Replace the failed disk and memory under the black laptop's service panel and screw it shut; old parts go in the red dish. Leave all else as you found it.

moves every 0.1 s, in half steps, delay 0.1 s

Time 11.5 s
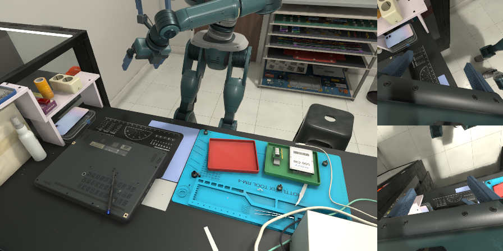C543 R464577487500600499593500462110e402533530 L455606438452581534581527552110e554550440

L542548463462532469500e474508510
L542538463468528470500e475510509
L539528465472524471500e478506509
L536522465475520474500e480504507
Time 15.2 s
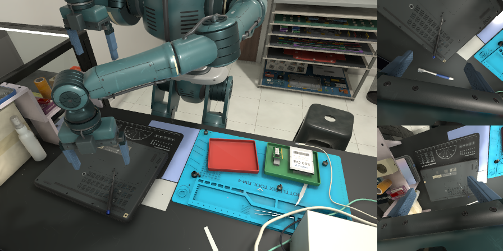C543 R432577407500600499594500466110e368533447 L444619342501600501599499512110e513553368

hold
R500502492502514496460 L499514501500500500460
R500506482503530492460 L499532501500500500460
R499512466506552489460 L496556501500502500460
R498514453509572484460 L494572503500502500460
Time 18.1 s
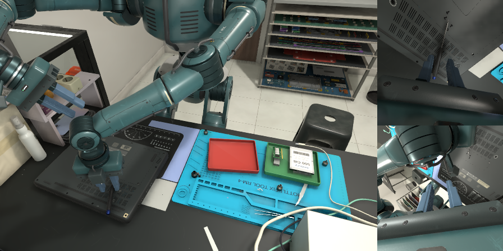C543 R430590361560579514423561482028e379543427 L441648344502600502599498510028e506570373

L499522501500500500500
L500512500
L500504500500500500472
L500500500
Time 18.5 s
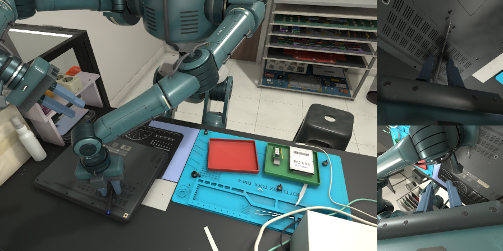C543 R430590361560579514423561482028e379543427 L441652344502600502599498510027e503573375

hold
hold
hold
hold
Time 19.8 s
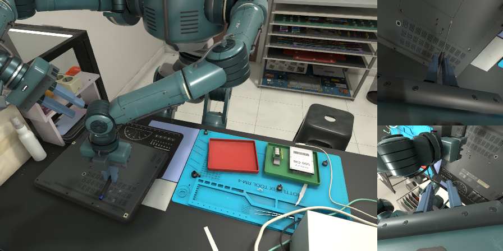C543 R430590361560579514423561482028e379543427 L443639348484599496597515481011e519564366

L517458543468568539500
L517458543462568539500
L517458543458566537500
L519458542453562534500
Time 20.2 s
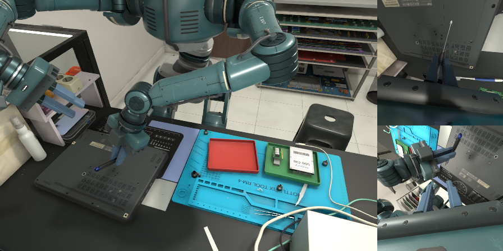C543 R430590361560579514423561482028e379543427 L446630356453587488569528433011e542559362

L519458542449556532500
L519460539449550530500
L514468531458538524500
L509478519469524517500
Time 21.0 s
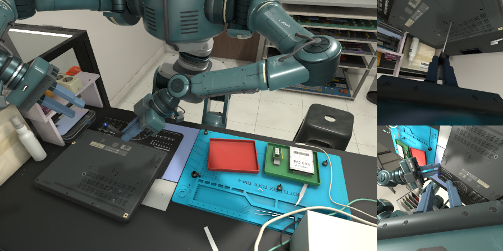C543 R430590361560579514423561482028e379543427 L451619366423562482523500403011e565563365

L500500500
hold
R508510500
R520524504
R535544509499502501500
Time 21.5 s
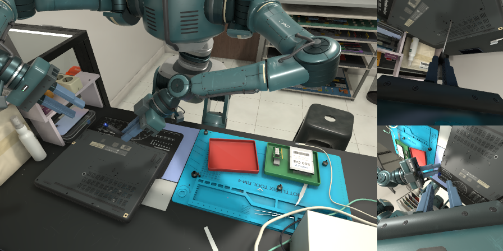C543 R432591361560579514423561482028e379544426 L451619366423561482523500403011e565564365

R548560511
R552568513499502501500
R552566513e508520488
R545558511e509512489
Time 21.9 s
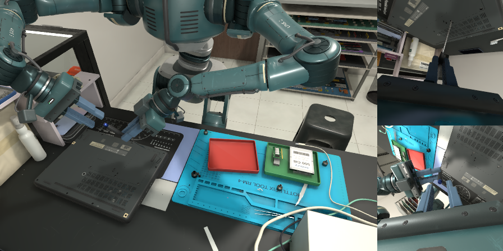C543 R441604364559580513422560482028e380549425 L451619366423561482523500403011e565564365

R538548509e508516491
R527536506
R517524504
R508512500
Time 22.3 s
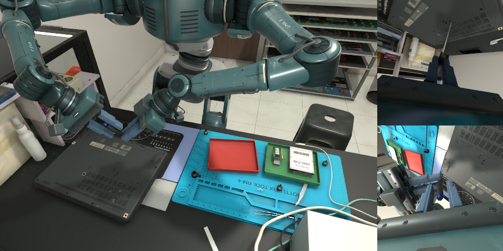C543 R448613366559580513422561482028e381551423 L451619366423561482523500403011e565564365

R503504500
hold
R500500500500500500472
hold
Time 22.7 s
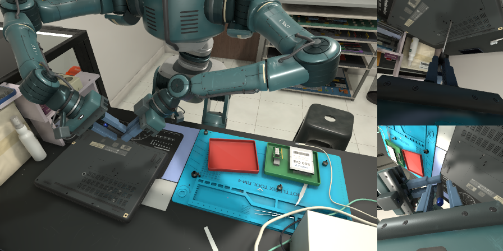C543 R449614366559580513422560482028e381552423 L451619366423561482523500403011e565564365

hold
hold
hold
hold
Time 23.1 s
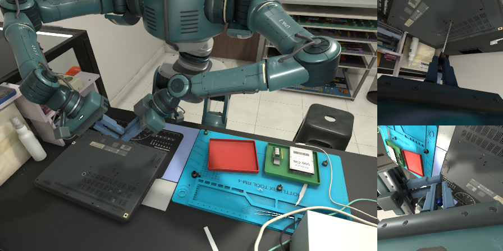C543 R450614366559580513422560482010e381552423 L451619366423561482523500403011e565564365

hold
hold
L500500500500500500520
hold
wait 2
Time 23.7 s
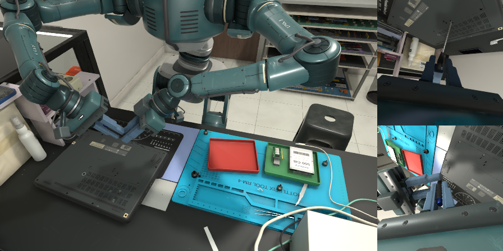C543 R450614366559580513422560482010e381552423 L451619366423562482523500403030e565564365

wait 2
L503498500
L511492503
R500500500501502501500 L524484506501500499500
R499500499503504503500 L542474508504498496500
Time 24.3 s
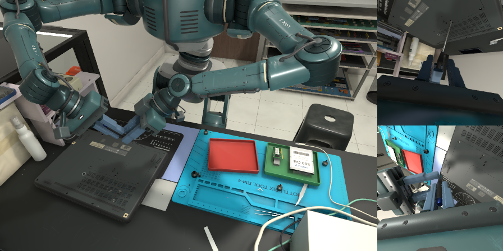C543 R449614366559580513422560482010e382552423 L453618367423562482523500403031e567562366

R502500496507512507500 L563472511510496494500
R503504492518530514500 L587484511524490484500
R508506488528550523500 L606496507534484475500
R509510484535566530500 L619504504542478466500e563432540
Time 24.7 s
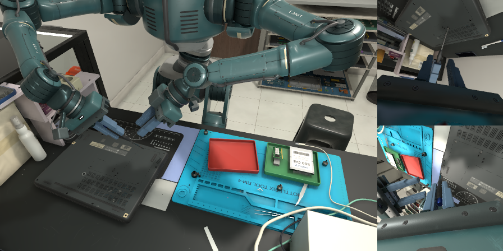C543 R450615364555583511417555501010e384548421 L468614369430570486529510405031e580551371

R510512481538578536500 L627510504545472460500e561452545
R508514479536586537500 L630512507543468459500e564474548
R511514479532588536500 L633512510542468457500e558488547
R511514479528590534500 L633510510539466454500e549500542
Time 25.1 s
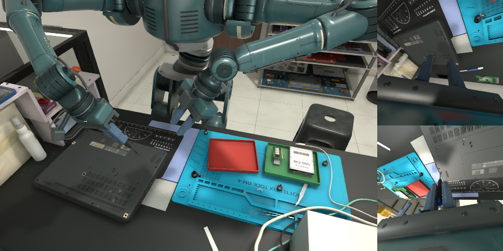C543 R452617361540591508421530553010e392540416 L492615370450587497550525417031e590544379

R511514479525592534500e567466473 L634508509537464451500e544514541
R511516479519594534500e558486475 L637508506533462449500
R512518481512594532500e549500477 L634508506528464448500
R512522481508592530500e548508479 L629506506523464447500e525518528
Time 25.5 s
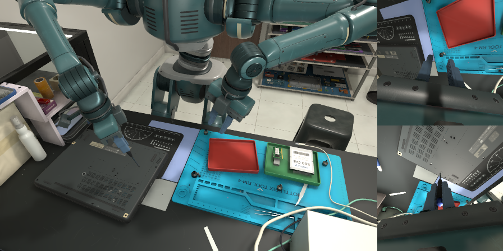C543 R455621356517598504477501597010e408533409 L524617372484598514580521444031e602546390

R511520482504584526500e552506480 L614504505517468453500
R509520486502566520500e548504484 L586504504511476464500
R505518490501544513500 L552502502506486476500
R502516496500522506500 L524500500
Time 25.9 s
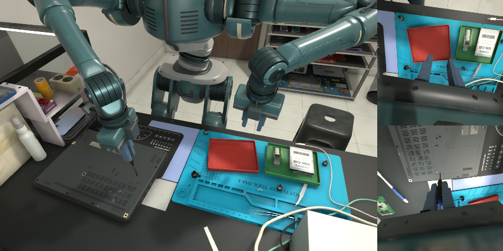C543 R457625353501600501531499595010e418535406 L544617374508597524593502463031e606549394

R501510499 L506500497502498496500
R501506501500502500500 L501500499
R500502500
hold
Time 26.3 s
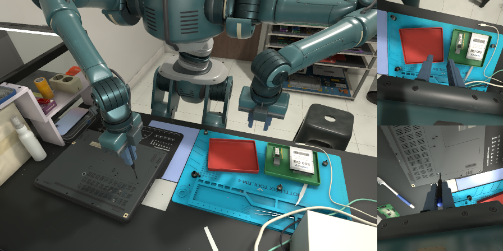C543 R457627352500600501537499593010e419535405 L546617374511596526593499464031e606549393

hold
R503500492
R504502483
R504508486
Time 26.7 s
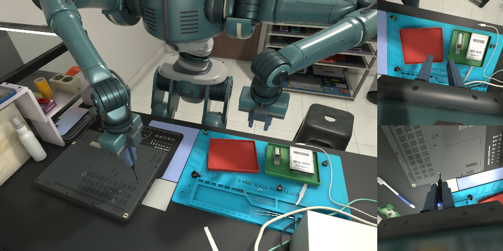C543 R458627350500600501538499593010e420537405 L546617374511596526593499464031e606549393

R500510494
R500514500
R500516500
R500510500
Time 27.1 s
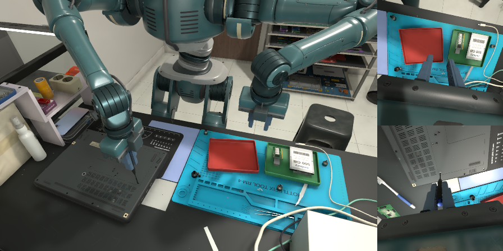C543 R458629350500600501538499593010e420538404 L546617374511596525593499464031e606549393

hold
hold
hold
hold
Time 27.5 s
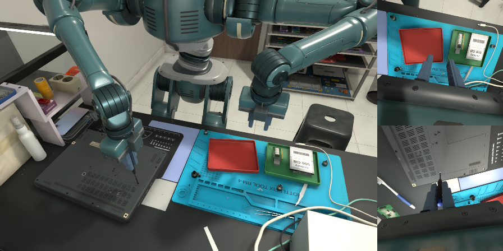C543 R458629350500600501538499593010e421539404 L546617374511596525593499464031e606549393

R500508500499492499500
R501508501499452499500
R500506500499410499500e475530499
R500506500499390499500
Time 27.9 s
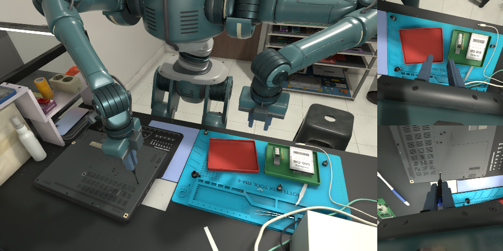C543 R458629350500600500505500600010e418541404 L546617374511596525593499464031e606549393

R500506500500386497500
R500506500500384497500
R500506500499384499500
R500506500499382499500
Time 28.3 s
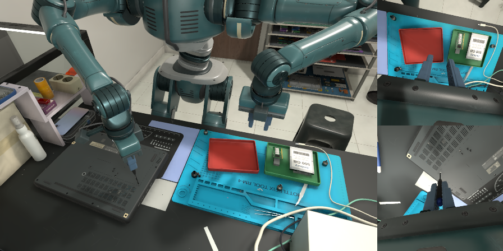C543 R458629350500600501430500571010e415545404 L546617374511596525593499464031e606549393

R500506500499384499500
R500506500499384499500
R500506500499384499500
R500506500499382499500
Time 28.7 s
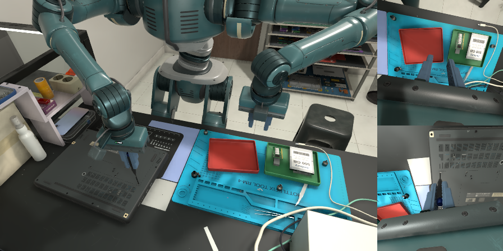C543 R458629350500600501400500495010e413549404 L546617374511596525593499464031e606549393

R500506500499384499500
R500506500499384499500e496508501
R500506500499384499500
R500506500499384499500
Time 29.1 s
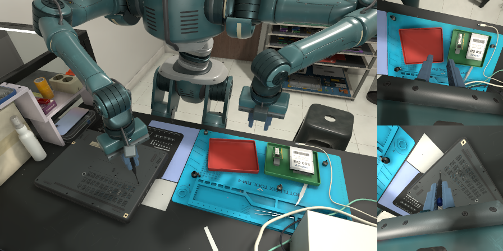C543 R458629350500600501430501429010e412550404 L546617374511596525593499464031e606549393

R499506499499382499500
R499506499500384497500
R499506499499384499500
R500506500497384497500
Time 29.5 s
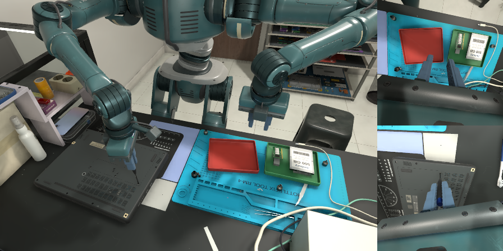C543 R458629350500600501517501401010e411553404 L546617374511596525593499464031e606549393

R499506501497384497500
R500506500499384499500e499502501
R499506499499382499500
R499506499499384499500
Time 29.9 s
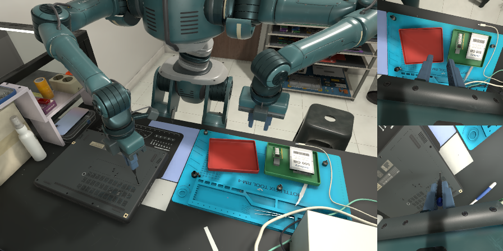C543 R458629350500600501579500438010e410554405 L546617374511596525593499464031e606550394

R499506499499384499500
R500506500499384499500
R499506499499392499500
R499506499499430499500
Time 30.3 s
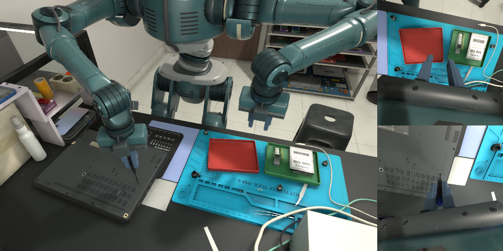C543 R458629350500600501599500517010e410556405 L546617374511596525593499464031e606550394

R500506500499472499500
hold
hold
R500498500
R500492500500508500500
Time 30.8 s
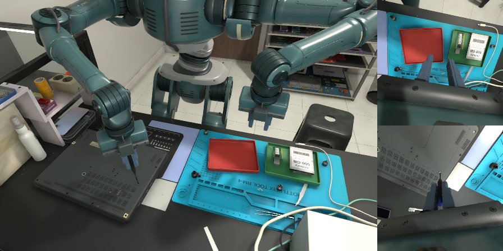C543 R458629350500600501593500537010e409556405 L546617374511596525593499464031e606550394

R500492497500550500500
R500496500500594500500e503488497
R500498500501614501500
R500500500501618501500
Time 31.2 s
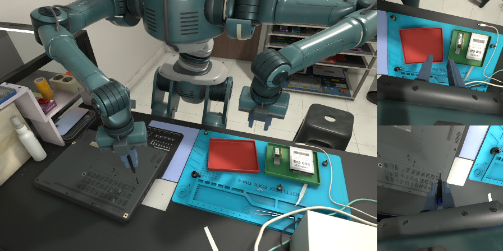C543 R458628350501600500600499503010e409555405 L546617374511596526593499464031e606550394

R501502499501620501500
R501498499501620501500
R500498500501622501500
R500500500501620501500e501488501
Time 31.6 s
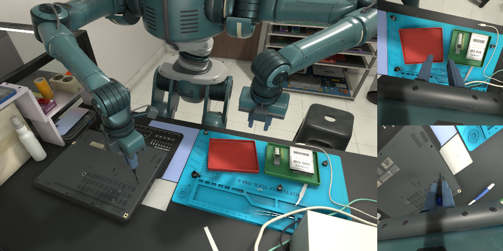C543 R458628350500600501558501418010e410553405 L546617374511596526593499464031e606549393

R500500500501622501500
R500500500500620503500
R500500500500620503500
R500500500501620501500e506484500
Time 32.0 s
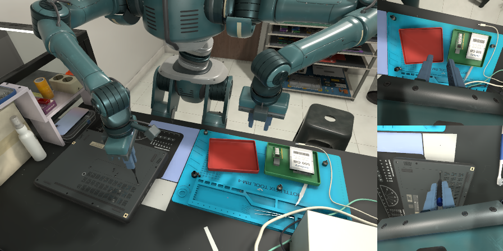C543 R458628350500600501473501404010e411551405 L546617374511596526593499464031e606549393

R500500500501620501500
R500500500501620501500
R500498500501620501500
R500500500501622501500
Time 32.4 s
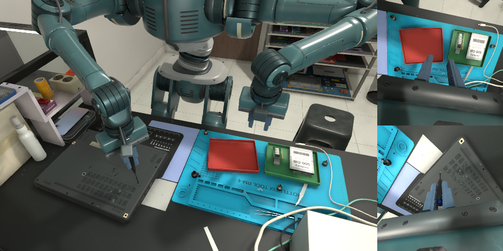C543 R458628350500600501413501450010e412549404 L546617374511596526593499464031e606549393

R500500500500620503500
R499500499500620503500
R500500500501620501500
R500500500501620501500e513482499
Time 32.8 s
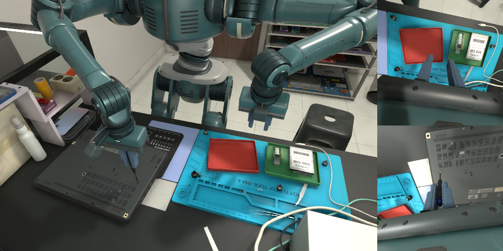C543 R458628350500600500411500546010e414546404 L546617374511596526593499464031e606549393

R500500500501620501500
R499500501501620501500
R499500501501620501500
R500500500501622501500
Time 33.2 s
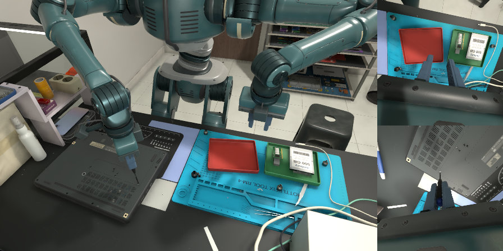C543 R458628350501600501468500595010e416543404 L546617374511596526593499464031e606549393

R501500501501620501500
R500500500501612501500
R500500500500572500500
R500498500500528500500
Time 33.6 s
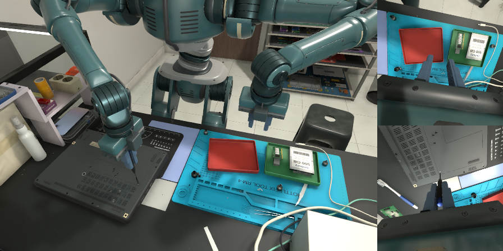C543 R458628350501600501557499582010e419539404 L546617374511596526593499464031e606549393

hold
hold
R500510500
R500516500500492500500
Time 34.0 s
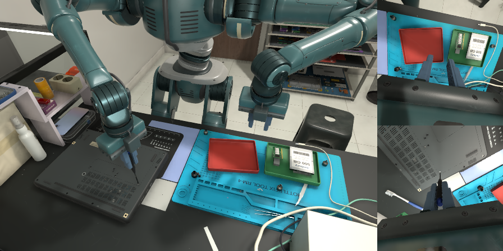C543 R458628350501600501562499579010e419538404 L546617374511596526593499464031e606549393

R500512500500450500500
R499508499499406499500
R499508499499384499500e487516501
R500508500499378499500e490514501
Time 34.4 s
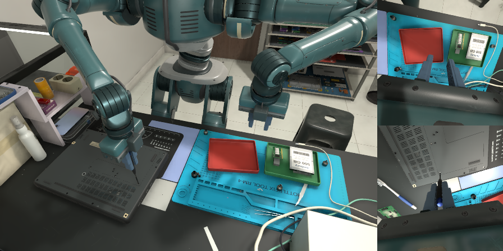C543 R458629350501600501531499595010e418541404 L546617374511596525593499464031e606549393

R500508500499376499500
R500508500499376499500
R500508500497378497500
R500508500497378497500
